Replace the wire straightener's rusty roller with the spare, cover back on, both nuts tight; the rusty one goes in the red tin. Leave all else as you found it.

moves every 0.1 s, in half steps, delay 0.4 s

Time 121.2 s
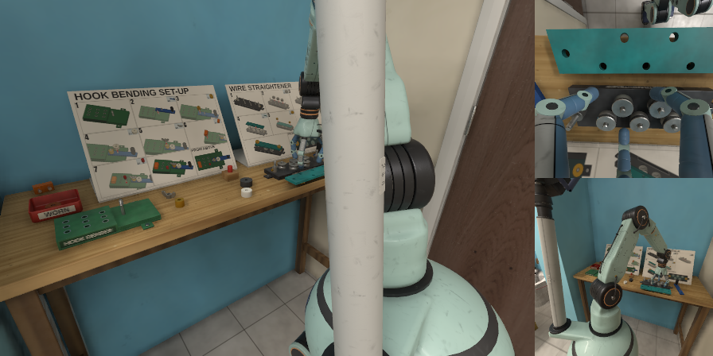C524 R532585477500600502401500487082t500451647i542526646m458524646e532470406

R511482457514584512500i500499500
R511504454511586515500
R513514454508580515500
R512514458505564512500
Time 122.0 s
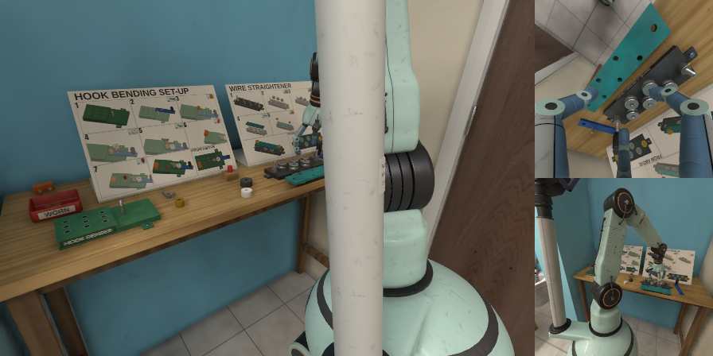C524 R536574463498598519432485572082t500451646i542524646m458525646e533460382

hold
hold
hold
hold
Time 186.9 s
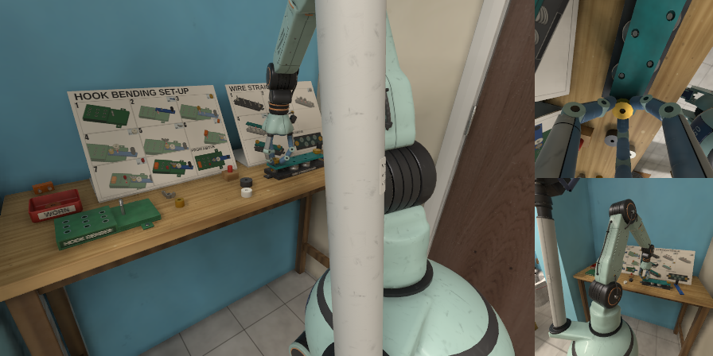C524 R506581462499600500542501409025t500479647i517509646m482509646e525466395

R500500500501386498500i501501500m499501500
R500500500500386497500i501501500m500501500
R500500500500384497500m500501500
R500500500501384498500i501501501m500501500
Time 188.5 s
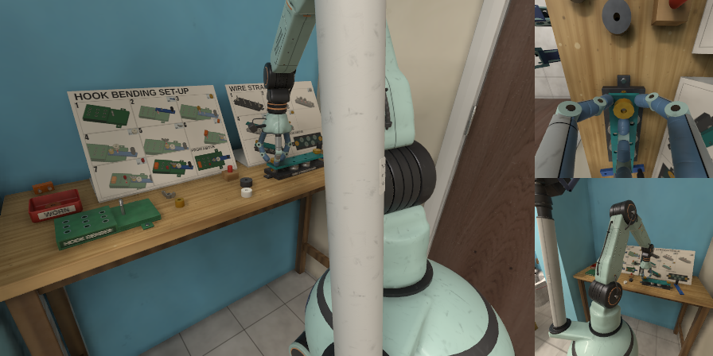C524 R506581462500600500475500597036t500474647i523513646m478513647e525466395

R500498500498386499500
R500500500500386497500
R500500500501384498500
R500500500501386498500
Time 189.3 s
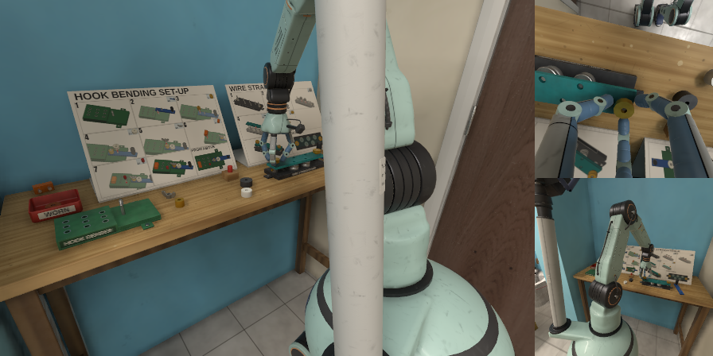C524 R506581462500600500414500448036t500474647i523513646m478513647e525466395

R500500500500434500500
hold
hold
R500500500500500500500
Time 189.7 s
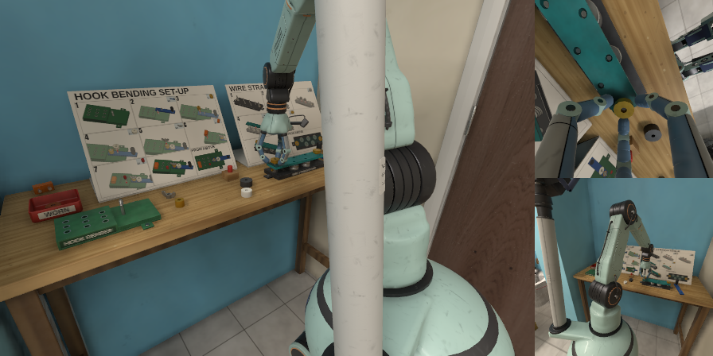C524 R506581462501600500474500403036t500474647i523513646m478513647e525466395

hold
Rt500505500i496498500m504498500
hold
Rt500505500i496498500m505498500
R501500498500504500500t500505500i496498500m505498500
R501500498500506500500t500500499i496498500m504497500
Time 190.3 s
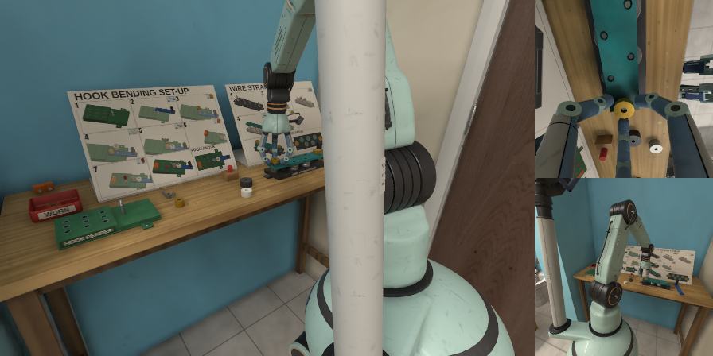C524 R506581462500600500503500400036t500474647i523513646m478513647e525466395

R500500500500508500500t500502499i499500500m501499499
R500500500500518500500t500508497i493496497m508495496
R500500500500558500500t500515494i485492492m516491491
R500500500500598503500t500518492i480489488m521487488
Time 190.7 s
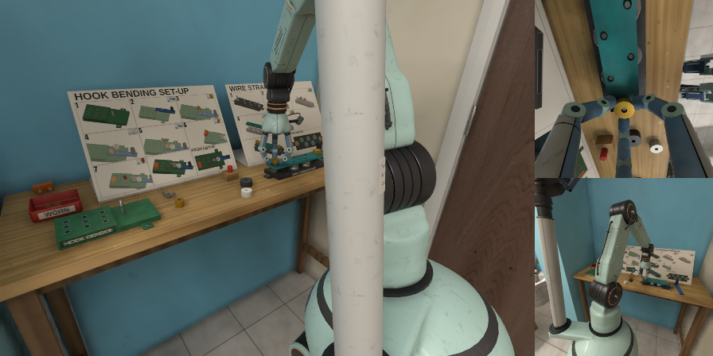C524 R506581462500600500501500400026t500479647i519511647m482510647e525466395

R500500500500614503500t500515493i482491490m518488489
R500500500499618502500t500516492i480491489m519487488
R500500500499616502500
R500498500500616503500m519486488
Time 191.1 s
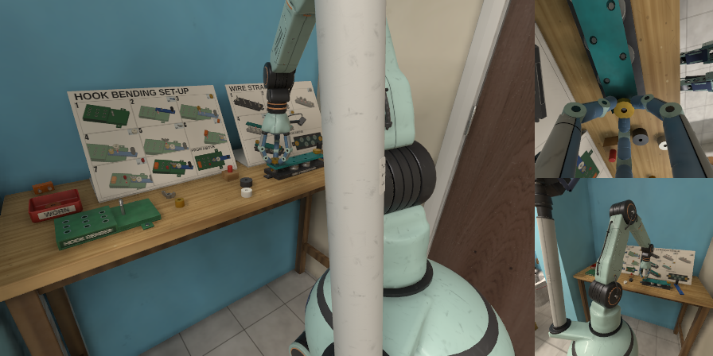C524 R506581462500600500470500404023t500481646i518509646m484511646e525466395

R500498500502618501500i480492489
R500500500499618502500
R500500500500620503500
R500498500500616503500
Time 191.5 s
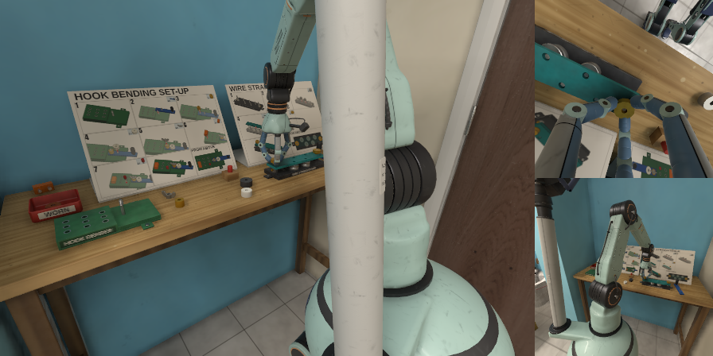C524 R506581462500600500407500463022t500481646i518509646m484511646e525466395

R499498502500616503500
R499500502500620503500
R500498500500618503500
R500498500500616503500
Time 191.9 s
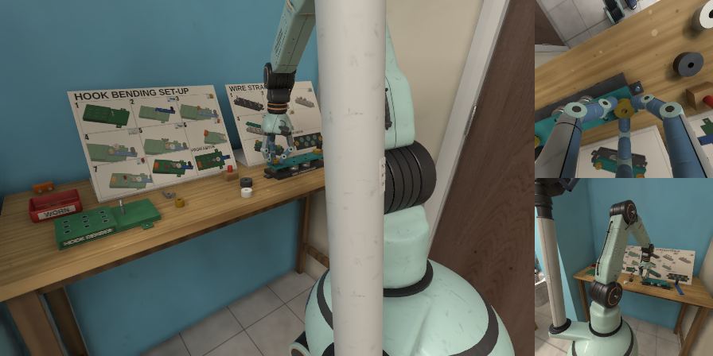C524 R506581462500600500413500549022t500481646i517509646m484510646e525466395

R500500503499616502500i479493489m519485488
R502498501499620502500
R502498501502618501500
R502500501502618501500
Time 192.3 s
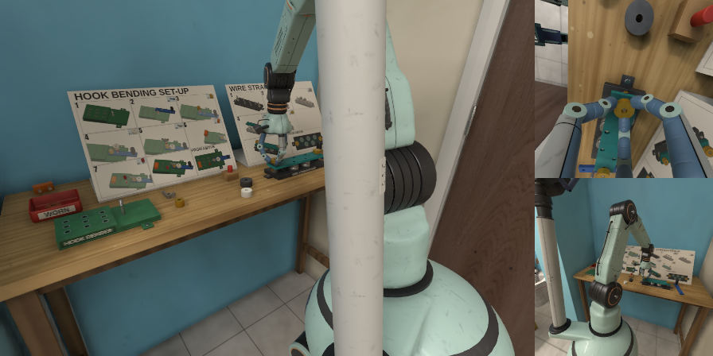C524 R506581462500600500483500599022t500481646i518509646m484510646e525466395

R502500501502618501500
R502498501502616501500
R501498498500618503500
R501500498500618503500
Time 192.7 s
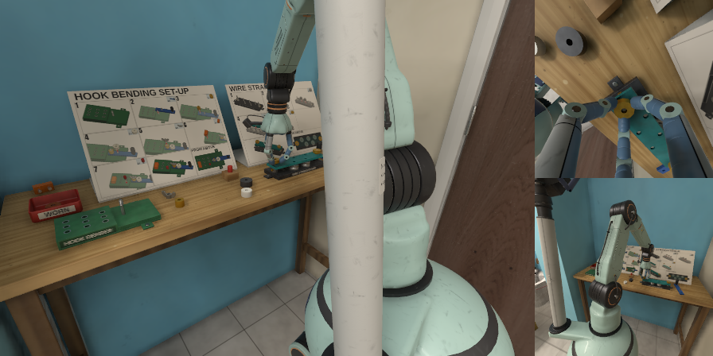C524 R506581462500600500567500574022t500481646i517509646m483510646e525466395

R501500498502618501500
R501498498500616500500
R501498498499616502500
R501500498500610503500
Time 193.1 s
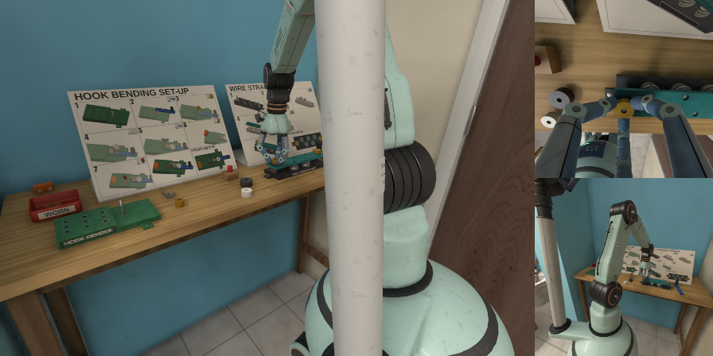C524 R506581462500600500600500495022t500481646i517510646m483509646e525466395

R501500498502568501500
hold
R500498500498504499500
hold
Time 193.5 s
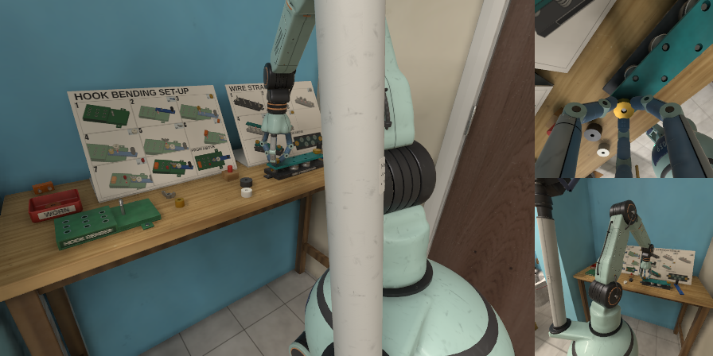C524 R506581462500600500567500426022t500481646i517510646m483509646e525466395

Rt500513494i483494492m517488490
hold
hold
Rm518488489
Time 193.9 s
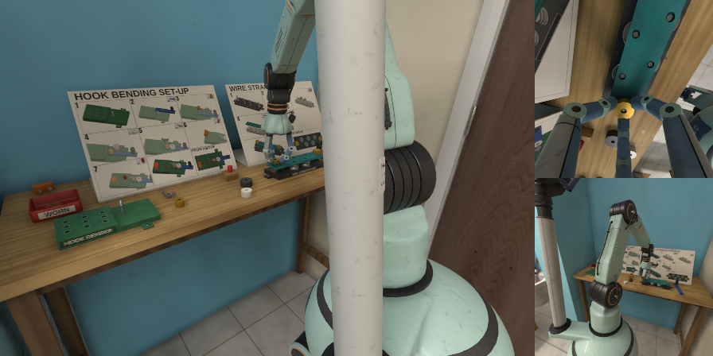C524 R506581462500600500542500409022t500481646i516510646m483509646e525466395

R500498497
hold
Rt500514494i482493491m519488489
Rt500516493i480492489m521487487
hold
Rt500508496i490496495m511493494
R501498498500498500500t500500499i500500501m500500501
R501498498500488500500t500498500i502501500m498501500
R500498500500470500500t500496500i503502500m497502500
R500500500501442498500t500496500i505503499m496503499
R500500500501410498500t500496500
R500500500500392497500t500498500i503502500
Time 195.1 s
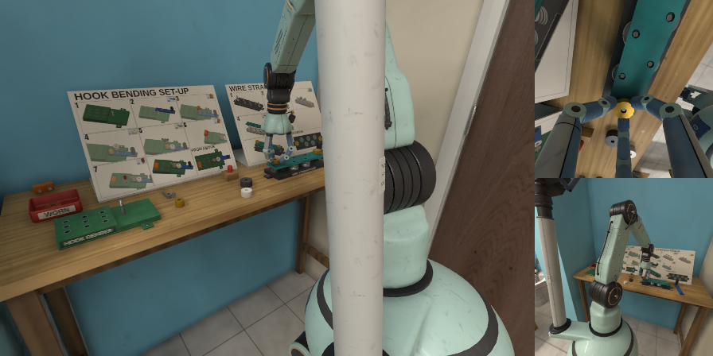C524 R506581462500600500543500410025t500479647i518510647m482510647e525466395

R500500500500384497500
R500500500498386499500
R500500500500384500500
R500500500500386500500
